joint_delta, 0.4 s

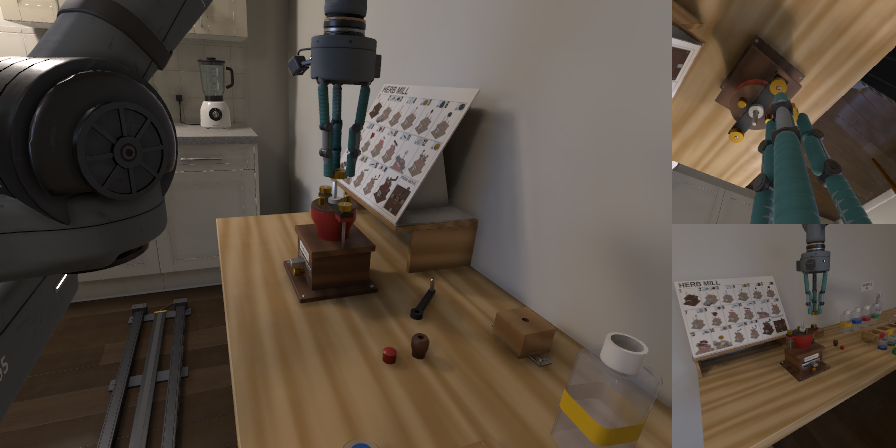R joints -7 -38 33 69 -27 93 25, 512 319 242, -1 0 -100, -13 -99 0, 28. Torso joints 776. Base. Camera 304 -283 381, 31 88 -36, 95 -31 4

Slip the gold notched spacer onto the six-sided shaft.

R416587581349457585394473 B500500500
